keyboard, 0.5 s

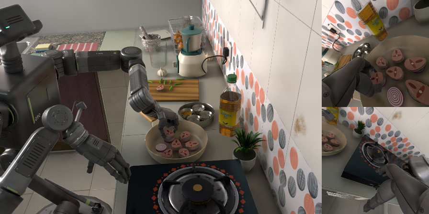R -198 646 667, 0 100 0, 98 0 -20, 96, tips 15 -12 123, 21 106 124, 4 106 125, -13 107 122, -28 104 102. L -19 789 1023, 0 100 1, -82 0 -57, 21, tips 16 -21 124, 15 -70 125, 7 -44 70, -10 -40 62, -22 -39 56. Base. Camera 1631, -4 54 84, 100 7 0

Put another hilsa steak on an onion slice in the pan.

L> f9 x15
